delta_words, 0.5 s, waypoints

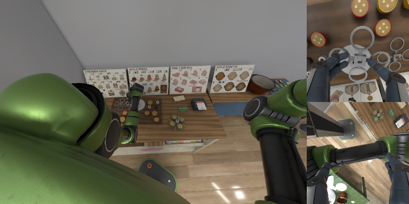R 301 205 17, 0 100 0, 54 0 84, 126, tips 0 -75 146, 12 74 147, -12 74 147. L -189 800 564, 0 100 0, -97 0 26, 46, tips 0 32 145, 12 -31 147, -12 -31 147. Base. Head 33 54. Camera 1706, 0 81 59, 100 0 0

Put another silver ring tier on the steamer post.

R right 1 near 1 tipaway 0 L right 204 up 28 near 78 cw 26 close 15t500488497i500509498m500509498 B500500500
